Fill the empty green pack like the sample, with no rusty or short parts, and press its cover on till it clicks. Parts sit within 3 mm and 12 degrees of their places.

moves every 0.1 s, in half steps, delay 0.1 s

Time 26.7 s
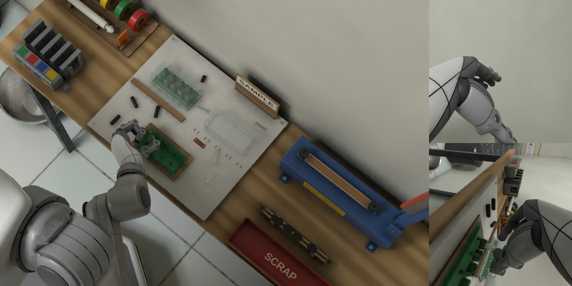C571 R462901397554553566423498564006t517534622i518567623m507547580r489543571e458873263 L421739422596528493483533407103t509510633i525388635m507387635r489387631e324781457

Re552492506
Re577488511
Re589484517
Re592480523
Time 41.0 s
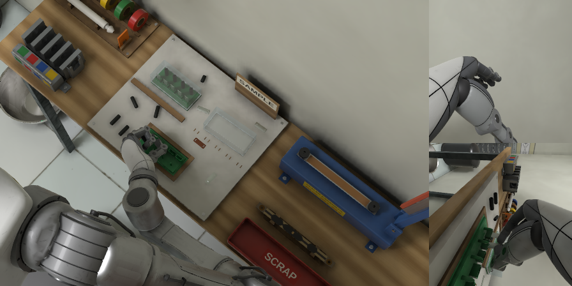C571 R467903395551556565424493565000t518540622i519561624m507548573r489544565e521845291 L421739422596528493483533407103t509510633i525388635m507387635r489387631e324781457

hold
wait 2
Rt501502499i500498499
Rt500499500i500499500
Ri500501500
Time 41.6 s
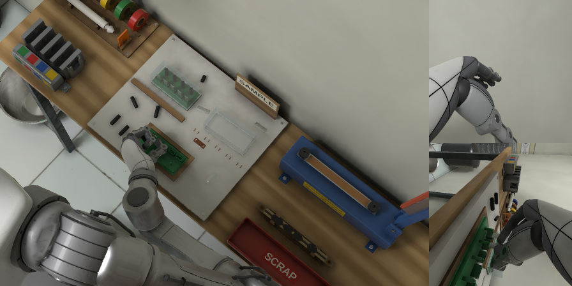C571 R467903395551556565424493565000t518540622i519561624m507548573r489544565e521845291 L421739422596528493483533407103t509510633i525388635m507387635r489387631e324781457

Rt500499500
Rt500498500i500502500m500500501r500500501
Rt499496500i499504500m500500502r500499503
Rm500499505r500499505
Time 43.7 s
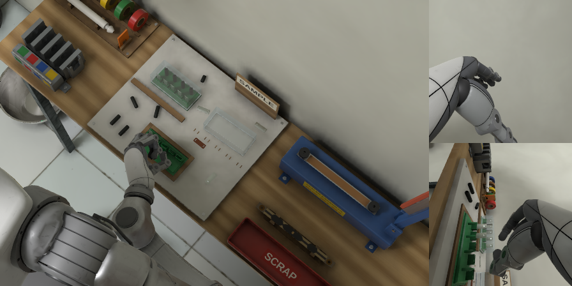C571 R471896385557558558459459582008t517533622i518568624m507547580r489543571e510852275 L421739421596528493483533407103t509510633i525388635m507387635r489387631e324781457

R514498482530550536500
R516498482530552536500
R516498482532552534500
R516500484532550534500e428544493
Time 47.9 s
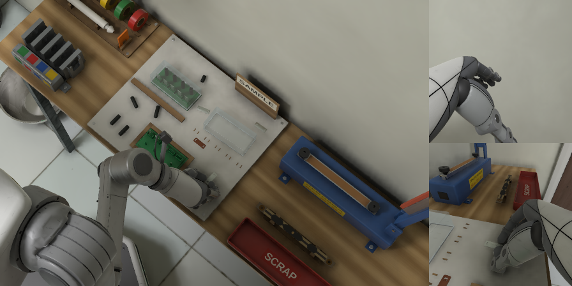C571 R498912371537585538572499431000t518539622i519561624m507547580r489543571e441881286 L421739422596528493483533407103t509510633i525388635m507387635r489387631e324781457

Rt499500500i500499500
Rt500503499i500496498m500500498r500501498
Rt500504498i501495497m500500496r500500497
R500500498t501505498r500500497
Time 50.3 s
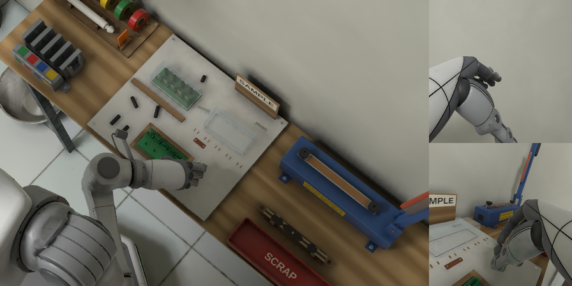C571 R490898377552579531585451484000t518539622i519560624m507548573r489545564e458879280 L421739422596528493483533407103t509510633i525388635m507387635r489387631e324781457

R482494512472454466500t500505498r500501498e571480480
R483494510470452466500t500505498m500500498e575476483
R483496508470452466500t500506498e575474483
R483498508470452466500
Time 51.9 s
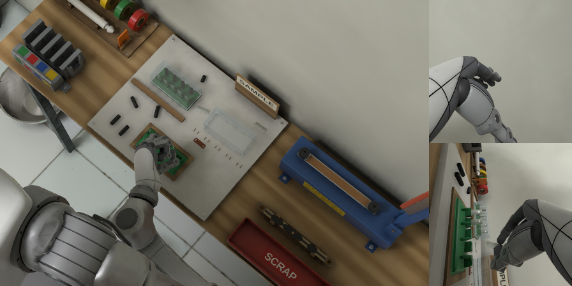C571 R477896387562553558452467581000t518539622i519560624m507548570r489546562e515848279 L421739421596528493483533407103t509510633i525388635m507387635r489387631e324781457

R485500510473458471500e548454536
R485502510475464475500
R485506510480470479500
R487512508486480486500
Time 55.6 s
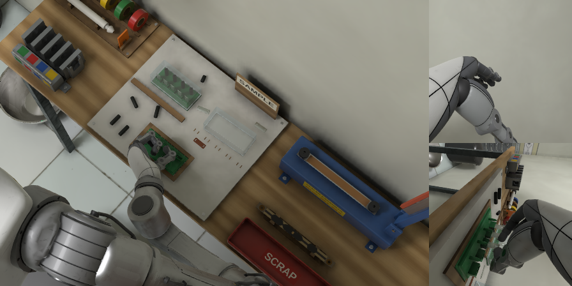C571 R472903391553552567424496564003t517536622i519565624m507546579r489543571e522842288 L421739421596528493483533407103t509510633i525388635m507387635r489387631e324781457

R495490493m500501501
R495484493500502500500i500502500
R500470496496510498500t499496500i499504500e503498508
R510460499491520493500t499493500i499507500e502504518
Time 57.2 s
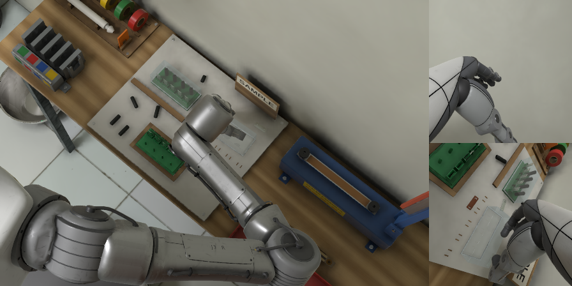C571 R517895399550587498440536571022t515524622i517577624m507547580r489543571e536821304 L421739421596528493483533407103t509510633i525388635m507387635r489387631e324781457

R561516510520484551500
R551516510521488543500
R539522507518492530500
R528524505516496520500
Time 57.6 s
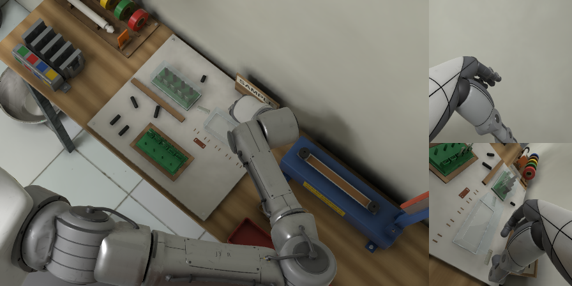C571 R527900402521597514426506567022t515524622i517577624m507547580r489543571e539811301 L421739422596528493483533407103t509510633i525388635m507387635r489387631e324781457

R512516501509498511500
R500506498
hold
hold
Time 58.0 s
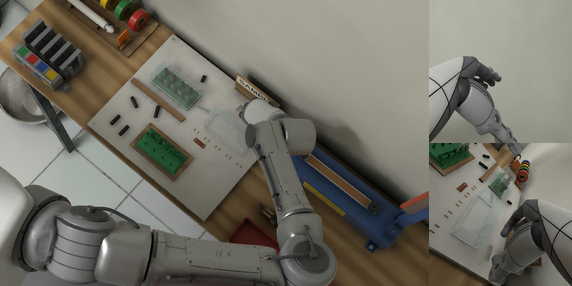C571 R529902403516597518426499567022t515524622i517577624m507547580r489543571e539812301 L421739421596528493483533407103t509510633i525388635m507387635r489387631e324781457

hold
hold
R496498500
R494496499
hold
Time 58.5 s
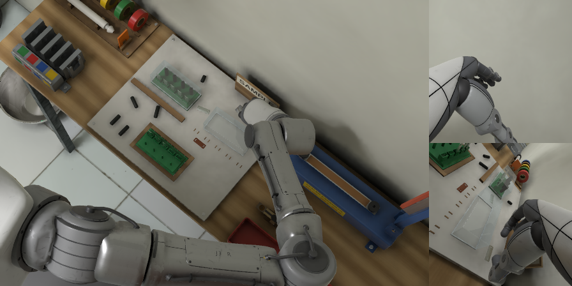C571 R529902403516597518426500567022t515524622i517577624m507547580r489543571e539812301 L421739421596528493483533407103t509510633i525388635m507387635r489387631e324781457

hold
hold
R503514504
R507530511502496498500
R507538511
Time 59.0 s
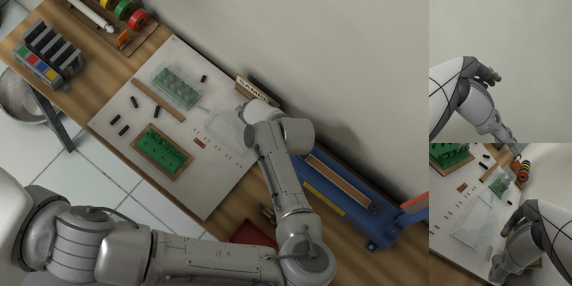C571 R529904404516597518425499567022t515524622i517577624m507547580r489543571e538815303 L421739421596528493483533407103t509510633i525388635m507387635r489387631e324781457

R507536509500496496500
R503526504
R500516500502498498500
R498508498
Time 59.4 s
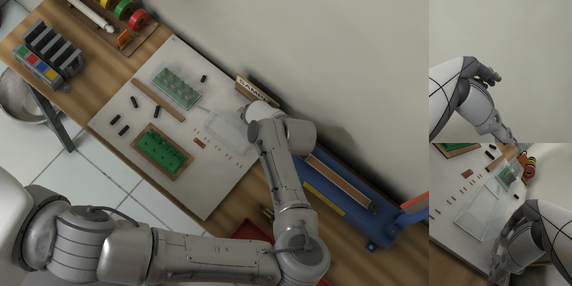C571 R531912406517597519424500565022t515524622i517577624m507547580r489543571e537820305 L421739422596528493483533407103t509510633i525388635m507387635r489387631e324781457

hold
hold
Rt500502500i500499500
Rt501505500i501495500
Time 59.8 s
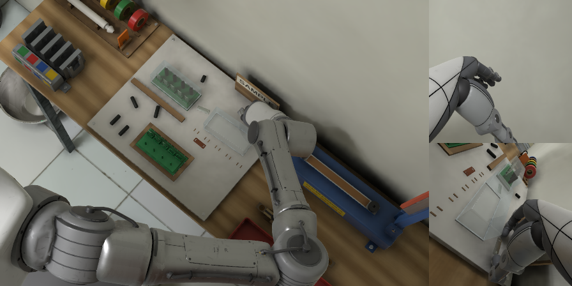C571 R531912406517596520423500564022t515524622i517577623m507547580r489543571e536820305 L421739421596528493483533407103t509510633i525388635m507387635r489387631e324781457

Rt501505500
Rt501505500
R498500498t501505500i500496501
Rt501505500i500496501
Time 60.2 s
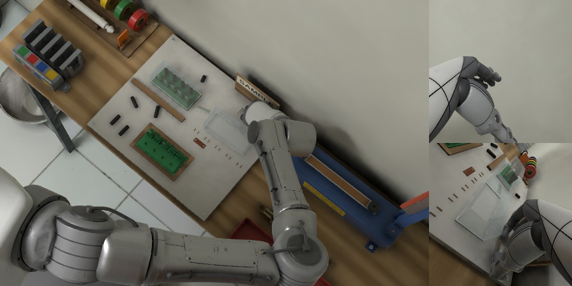C571 R531912406517596520423500564013t516530622i518573623m507547580r489543571e536820305 L421739421596528493483533407103t509510633i525388635m507387635r489387631e324781457

Rt501505500i500496500
Rt500501499i500499499
Rt500504498i501496498m500500498r500500498
Rt500504498i501494498m500500496r500500497
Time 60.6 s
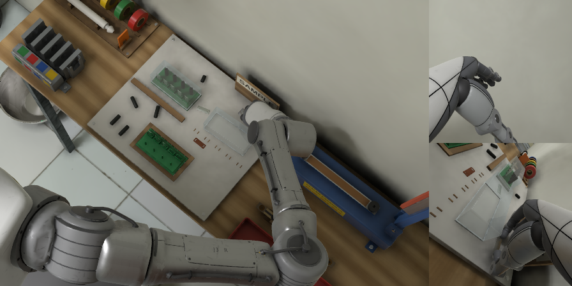C571 R531912406517596520423500564012t517532622i518573623m507547580r489543571e536820305 L421739421596528493483533407103t509510633i525388635m507387635r489387631e324781457

Ri501495499r500500497
R498498498m500500497r500500497
R498494498t500505499m500500497r500500497
R498488498t500504499i501495498m500500497r500500497
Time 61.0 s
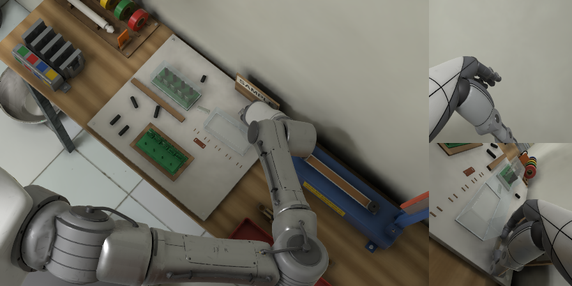C571 R531912405517596520423500564011t517532622i518572623m507547575r489543567e537820305 L421739421596528493483533407103t509510633i525388635m507387635r489387631e324781457

R498480500i500496499m500500497r500500497
R498476500t500502500i500499500m500500497r500501498
R498474498t500499502i500502502m500500507r500500506
R496480498t500502501i500498501r500500507
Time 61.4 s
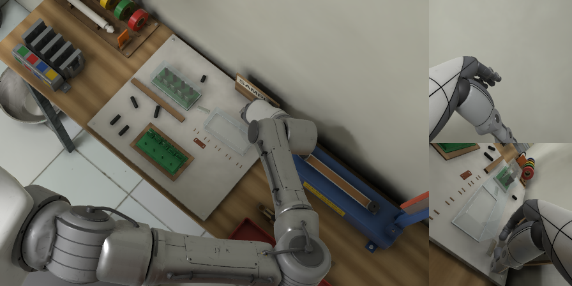C571 R531908405517596520424500564005t517536621i518568623m507547573r489544565e537817304 L421739421596528493483533407103t509510633i525388635m507387635r489387631e324781457

Rt500503501i500497501
R498496500t501505500i500495500
R498498500t501505500i501495500
Rt501505500i501495500
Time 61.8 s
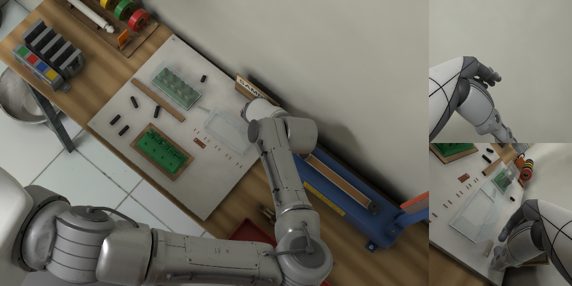C571 R531907405517596520424500564000t518540622i519564624m507547580r489544571e538816304 L421739421596528493483533407103t509510633i525388635m507387635r489387631e324781457

Rt501505500i501495500
Rt501505500i500495500
R498494498i500495500
R498490500t500501500i500497500
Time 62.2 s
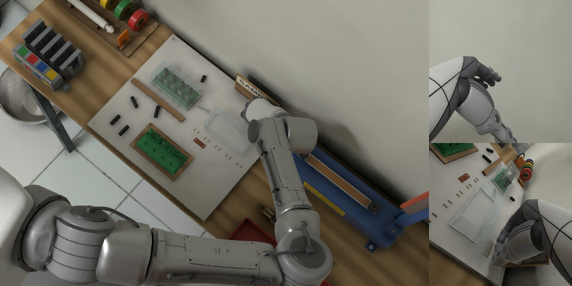C571 R531907405517596520424500564000t519545622i519559624m507547580r489544571e538816304 L421739421596528493483533407103t509510633i525388635m507387635r489387631e324781457

R498490500t500504499i500496498m500500499r500500499
Ri501496498m500500497r500500497
Rm500500496
Rr500500497
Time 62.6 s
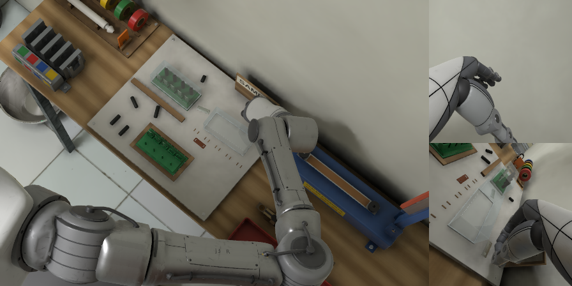C571 R531906405517596520423500564000t519546623i520558624m507547577r489544569e538816304 L421739421596528493483533407103t509510633i525388635m507387635r489387631e324781457

Rm500500498r500501497
Rt500500499i500500499r500500499
Rt498489500i498509500m500500502r500500502
Rt497480500i498517499m500499504r500499504
Rt497480500i498518500r500500504
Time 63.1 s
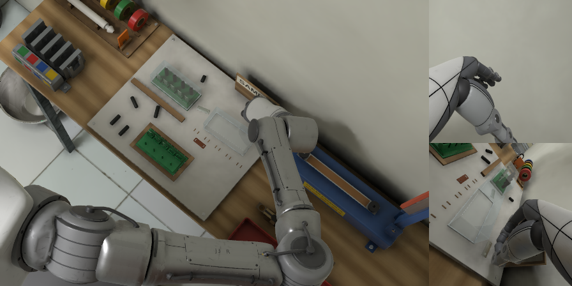C571 R531906405517596520424500564000t518541622i519563624m507547577r489544568e538816304 L421739421596528493483533407103t509510633i525388635m507387635r489387631e324781457

Rm500500502
Ri499504500
Rt500499500
hold
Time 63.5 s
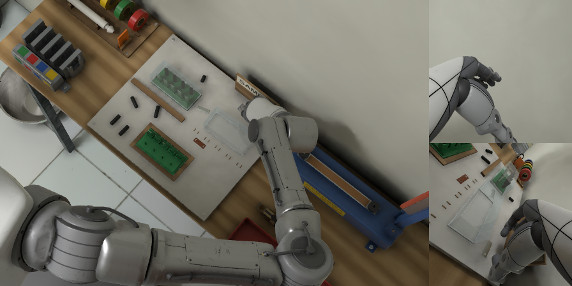C571 R531906405517596520424500564022t515524622i517577624m507547580r489544571e538816304 L421739421596528493483533407103t509510633i525388635m507387635r489387631e324781457

R498508498493502505500
R498522496487506510500
R498526498487506510500
R496522498491504507500
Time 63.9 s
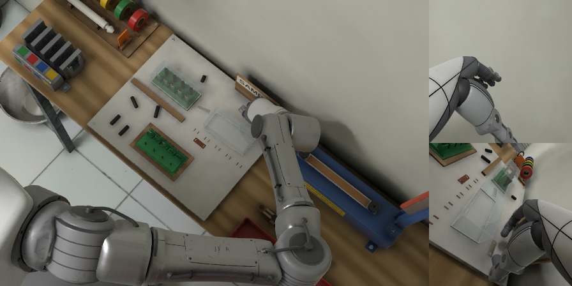C571 R531910405512598513425500567021t515524622i517577624m507547580r489544571e537818307 L421739421596528493483533407103t509510633i525388635m507387635r489387631e324781457

R496512498
hold
hold
hold
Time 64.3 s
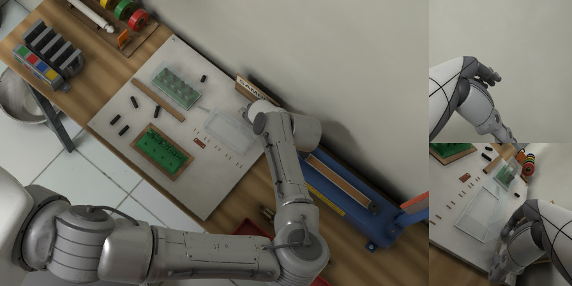C571 R530912404510599511426500567021t515524622i517577624m507547580r489544571e537819308 L421739421596528493483533407103t509510633i525388635m507387635r489387631e324781457

hold
hold
R500498500
hold
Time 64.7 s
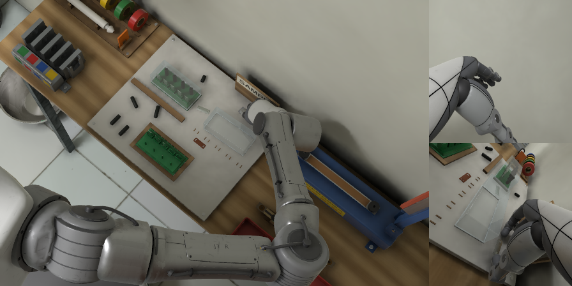C571 R531912405510599511426500567021t515524622i517577624m507547580r489544571e537819308 L421739422596528493483533407103t509510633i525388635m507387635r489387631e324781457

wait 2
R498498500
R498500500
R498502500
R498504498
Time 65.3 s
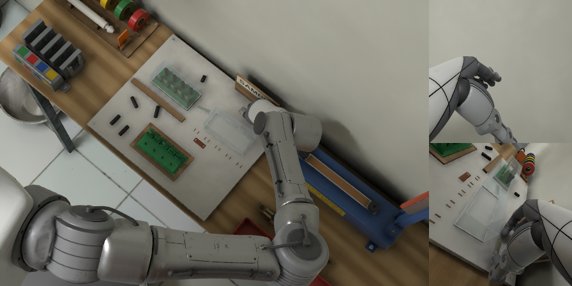C571 R531912405510599511426500567021t515524622i517577624m507547580r489544571e537820308 L421739421596528493483533407103t509510633i525388635m507387635r489387631e324781457

hold
R498504498
R498498498
hold
hold
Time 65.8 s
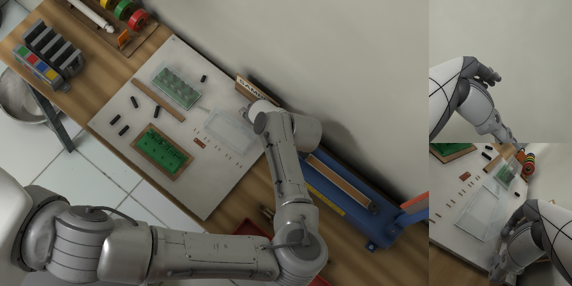C571 R531912405510599511426500567021t515524622i517577623m507547580r489544571e536820308 L421739421596528493483533407103t509510633i525388635m507387635r489387631e324781457

hold
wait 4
R496500500502500498500t500503500i500497500
Rt501505500i501495500
R498500498t501505500
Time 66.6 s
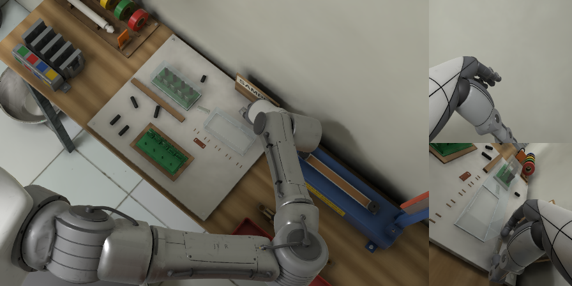C571 R531912405511599512426500567019t516526622i517576623m507547580r489544571e536820308 L421739421596528493483533407103t509510633i525388635m507387635r489387631e324781457

Rt501505500i501496501
Rt501505500i500496501
Rt501505500i500496500
Rt500501500i500499500
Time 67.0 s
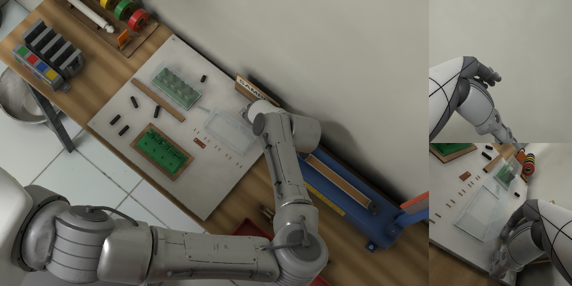C571 R530912405511599512426500567012t516531623i518572624m507547580r489544571e536820307 L421739421596528493483533407103t509510633i525388635m507387635r489387631e324781457

Rt500503499i500496499r500500499
Rt500505498i501494498m500500497r500500497
Rt500505498
Rt500505499m500500496r500500497
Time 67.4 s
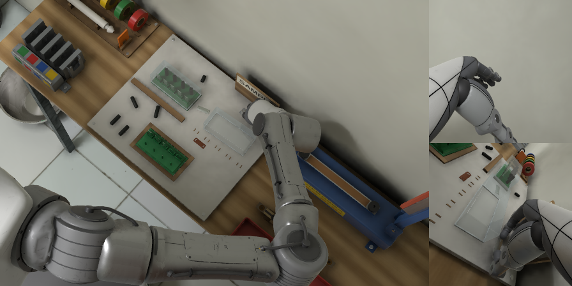C571 R531912405511599512426500567011t517532622i518572624m507547577r489544569e536820308 L421739421596528493483533407103t509510633i525388635m507387635r489387631e324781457

Rt500505499m500500497r500500497
Rt500505499m500500497r500500497
Rt500505499m500500497r500500497
hold
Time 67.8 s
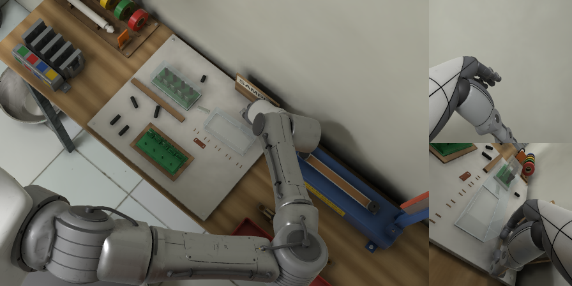C571 R531912405511599512426500567011t517532622i518572624m507547574r489544565e536820308 L421739421596528493483533407103t509510633i525388635m507387635r489387631e324781457

R498502498502500502500t500505499m500500497r500501497
R500504498503500504500
R500504498505500507500
Rt500504500m500501498r500501499
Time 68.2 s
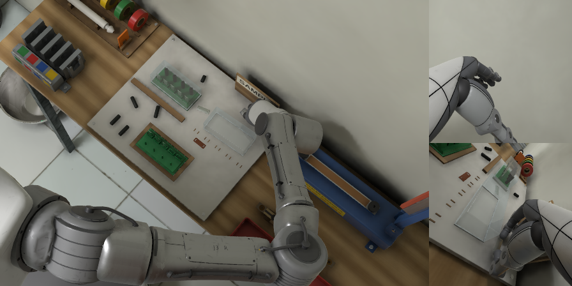C571 R531912405508599514426496567011t517532621i518572624m507547571r489545562e536821307 L421739421596528493483533407103t509510633i525388635m507387635r489387631e324781457

hold
R498500498
R498498498
R498492498
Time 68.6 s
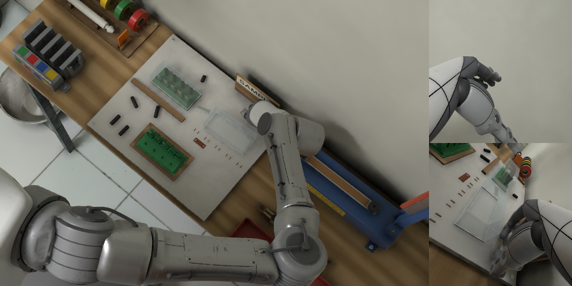C571 R531912405508599515426496567012t517532622i518572624m507548569r489546562e536821307 L421739422596528493483533407103t509510633i525388635m507387635r489387631e324781457

R498486498
R496480500t500504499i500496499
R496476500t500504499i500497500
R498478500t500501501i500500502m500499511r500498510
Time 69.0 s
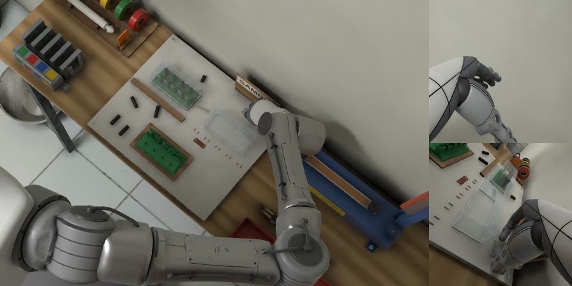C571 R531909405508599515426496567003t518537621i519565622m507548569r489546562e537819306 L421739421596528493483533407103t509510633i525388635m507387635r489387631e324781457

Rt500502501i500498502
Rt500503501i500497501
Rt501504500i501495500r500500502
Rt501505500i501494500
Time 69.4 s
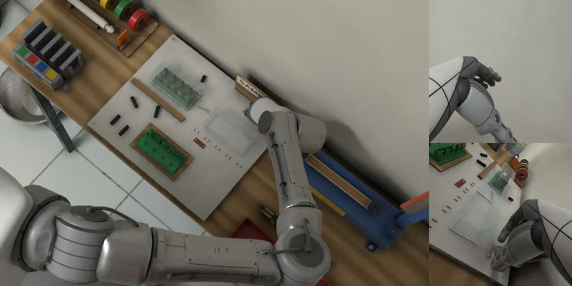C571 R531907405507599515426495567000t518540622i519563624m507547580r489544572e537818305 L421739421596528493483533407103t509510633i525388635m507387635r489387631e324781457

Rt500501500i500497500
R495482495500502500500t499494500i499505500
R491458493500506502500t498490500i498510499
R487448490499522510500t498488500i498512500
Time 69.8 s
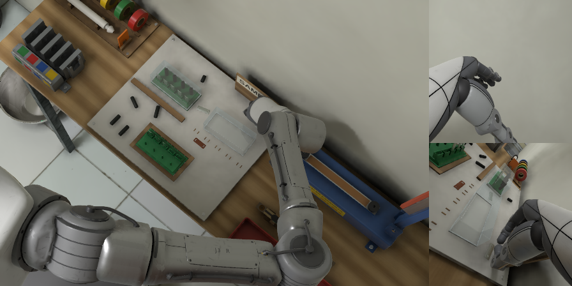C571 R530903404507599515427495569002t517537622i519565624m507547580r489544571e538815304 L421739422596528493483533407103t509510633i525388635m507387635r489387631e324781457

R483454488497542522500t498488500i499511500
R484464486494556530500t498489500i499511500
R485472488494560530500t498489500i499511500
R485480488496560530500t498489503i499511503
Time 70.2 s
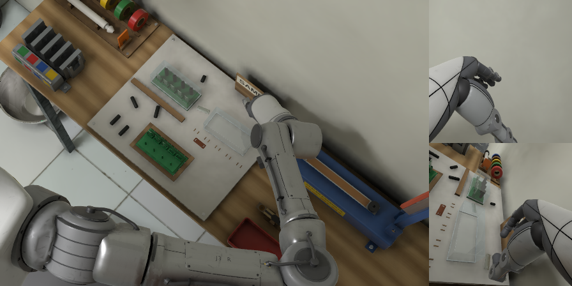C571 R527895402494599511459488590023t515523622i517579624m507547580r489544571e539809296 L421739421596528493483533407103t509510633i525388635m507387635r489387631e324781457

R483482488496562532500t497489507i499511507
R481486490496562532500t498491507i500508507
R481490490496562532500t499494504i500504504
R483492488496560530500t499496502
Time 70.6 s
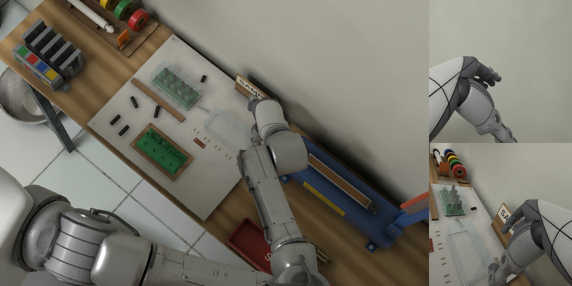C571 R523892400476596514506487599041t513511630i516591631m507547580r489544571e534817284 L421739421596528493483533407103t509510633i525388635m507387635r489387631e324781457

R483494488494560530500t500499500
R483498488495556528500
R483502490497552524500t500501500
R483508494498540518500
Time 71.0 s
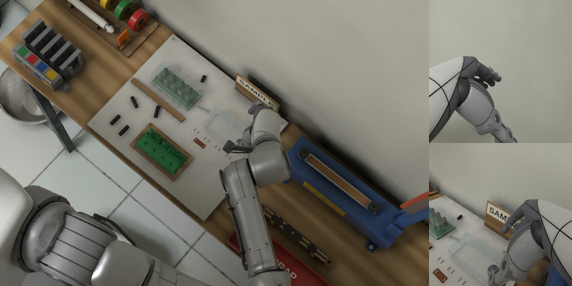C571 R519891398464590524547495588042t512511630i516590631m507547580r489544571e523835275 L421739421596528493483533407103t509510633i525388635m507387635r489387631e324781457

R480516498496528514500
R484514498497516508500
R492506499
R496500500
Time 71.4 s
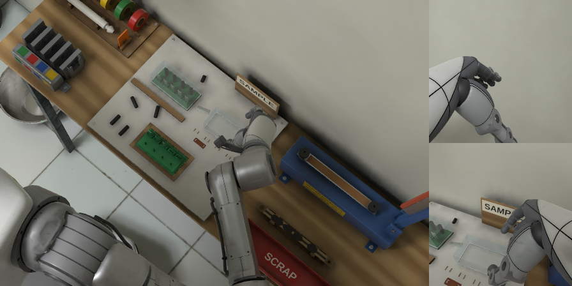C571 R517894398462588528559500581041t512511630i516590631m507547580r489544571e517843274 L421739422596528493483533407103t509510633i525388635m507387635r489387631e324781457

hold
hold
hold
R485514506
R476528513
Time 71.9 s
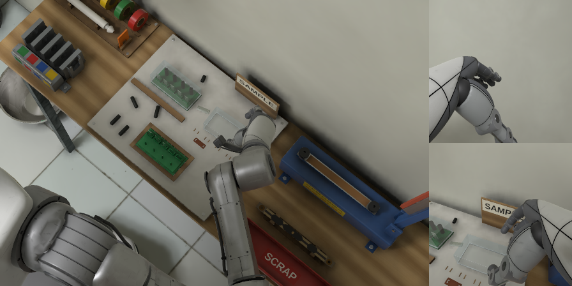C571 R516895398462588527559500581041t512511630i516590631m507547580r489544571e516844275 L421739421596528493483533407103t509510633i525388635m507387635r489387631e324781457

R474536515
R481538510
R487532505
R494524501
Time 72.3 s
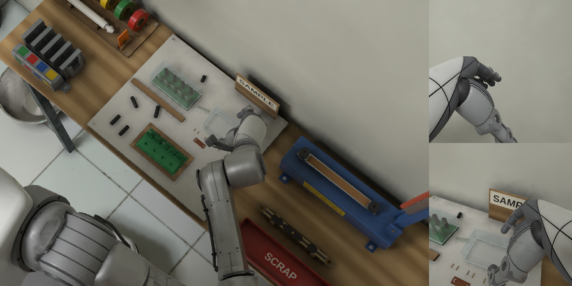C571 R512903401462588527559500581041t512511630i516590631m507547580r489544571e512851278 L421739422596528493483533407103t509510633i525388635m507387635r489387631e324781457

hold
R498502498
hold
Rt501503497i500496497
Rt502506493i500493493
Rt502509493i500491493
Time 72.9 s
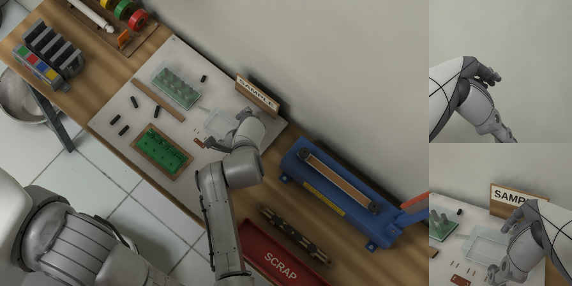C571 R511905401462588528559500581038t513513629i516588630m507547580r489544571e511852278 L421739421596528493483533407103t509510633i525388635m507387635r489387631e324781457

Rt501504496i500496496
Rt499500502i500499501
Rt499502503i501495501m500500497r500500497
R498498500t499503502
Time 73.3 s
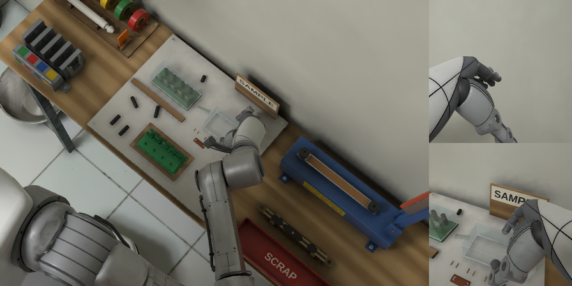C571 R511905401462588527559500581034t514516625i516585626m507547580r489543571e511852278 L421739421596528493483533407103t509510633i525388635m507387635r489387631e324781457

R498494500t500506500i501495499m500500496r500500497
R498488498t500506498m500500497r500500497
R498484498t500506498m500500497r500500497
R498480500t500505499m500500497r500500497
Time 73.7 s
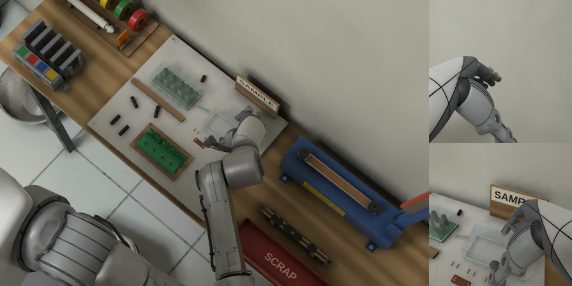C571 R511903401462588527559500581032t514517626i517583626m507547575r489544567e511851278 L421739422596528493483533407103t509510633i525388635m507387635r489387631e324781457

R498474500t500504499m500500497r500501497
R498474498
R498476498t500505499m500500497r500501498
R498482500
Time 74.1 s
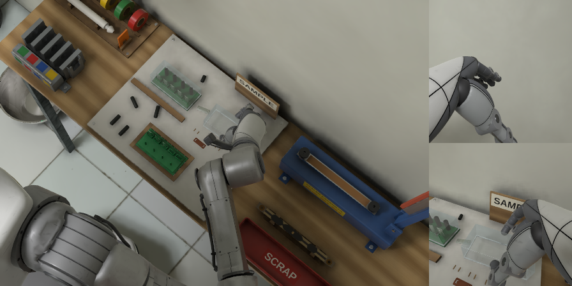C571 R511899401462588528559500581032t514517625i517583626m507547572r489545564e513849277 L421739421596528493483533407103t509510633i525388635m507387635r489387631e324781457

Rt500505500i500495499m500501498r500501498
hold
hold
R489498478500512500500
